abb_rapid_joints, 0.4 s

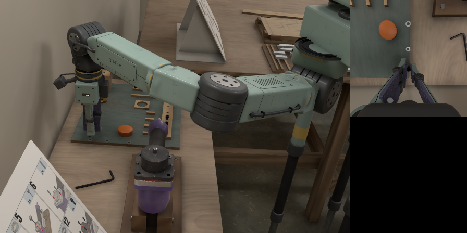R joints -27 101 87 89 79 93 -41, 751 -174 52, 0 0 -100, 37 93 0, 9. Torso joints 581. Camera 898 758 666, -32 -79 -52, -94 34 6
MoveAbsJ [-27.3,101.3,87.0,89.4,78.6,92.8,-41.2], vmax, fine, tool0;
g_MoveTo 8.6;
Set_torso [581.1];

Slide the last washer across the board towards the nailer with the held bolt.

MoveAbsJ [-27.5,102.0,86.4,90.0,77.9,93.4,-41.9], vmax, fine, tool0;
g_MoveTo 0.0;
